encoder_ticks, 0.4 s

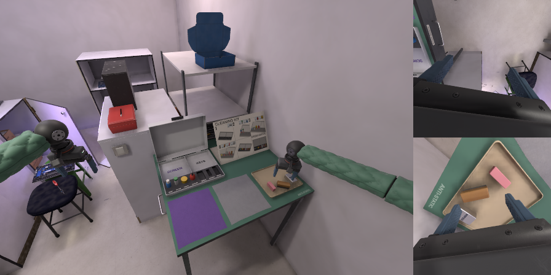R joints 28 66 -45 96 67 -78 47, 681 -562 98, 0 1 -100, 40 92 1, 88. L joints 45 62 -45 109 73 -99 37, 704 436 308, 0 0 -100, 0 100 0, 110. Torso joints 929. Base. Head -10 37. Camera 148 -16 852, 78 -14 -61, -17 -98 0
2372,2794,1532,3139,2813,1161,2577,88,2555,2758,1539,3292,2874,922,2474,110,929,0,0,2048,1934,2469

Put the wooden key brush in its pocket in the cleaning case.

2365,2805,1535,3130,2818,1168,2562,88,2555,2757,1539,3291,2873,922,2474,110,929,0,0,2048,1935,2468
